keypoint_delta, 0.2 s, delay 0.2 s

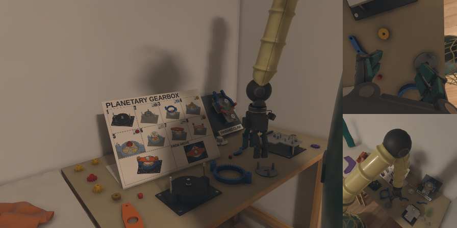R 306 380 855, -1 100 0, 10 1 -99, 90. Base. Camera 431, -1 26 97, 100 3 0

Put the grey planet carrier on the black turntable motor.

R503500487500498503502500503 B500500500
